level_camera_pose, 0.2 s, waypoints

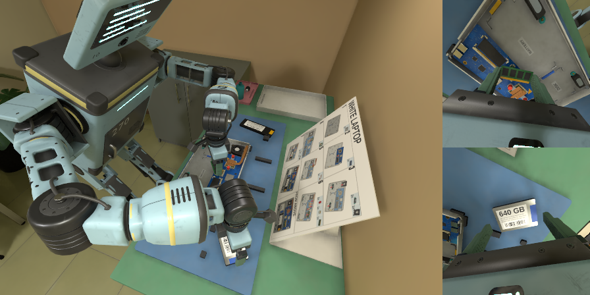R 35 594 230, 0 100 0, 28 0 -96, 108. L -14 590 500, 0 100 0, -28 0 96, 64. Base. Camera 646, 0 71 71, 100 -1 0
R509649307500600500528500404108 L496647375500600500472500596064 B500500500

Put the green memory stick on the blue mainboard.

R509649308500600500528500404108 L496647367500600500502500600054
